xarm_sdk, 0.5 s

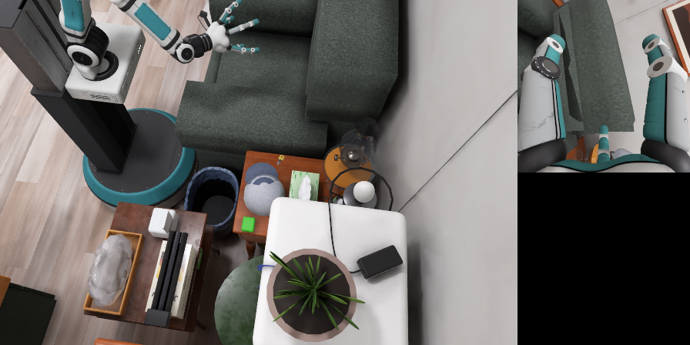R 585 167 1025, 74 66 -15, 67 -69 25, 158, tips 0 -90 147, 85 -28 147, 53 73 147, -53 73 147, -85 -28 147. Camera 791 -878 2089, -6 41 -91, 99 14 0
arm.set_servo_cartesian([585.2, 167.1, 1024.7, 120.3, -72.8, 102.7])
arm.set_gripper_position(850)
arm.move_thumb(0.0, -89.8, 146.7)
arm.move_index(85.5, -27.9, 146.7)
arm.move_middle(52.8, 72.8, 146.7)
arm.move_ring(-52.8, 72.8, 146.7)
arm.move_little(-85.5, -27.9, 146.7)

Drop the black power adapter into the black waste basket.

arm.set_servo_cartesian([596.6, 126.3, 1023.5, 138.1, -72.6, 81.5])
arm.set_gripper_position(810)
arm.move_thumb(0.0, -81.7, 146.7)
arm.move_index(78.2, -24.8, 146.7)
arm.move_middle(48.6, 66.4, 146.7)
arm.move_ring(-48.6, 66.4, 146.7)
arm.move_little(-78.2, -24.8, 146.7)
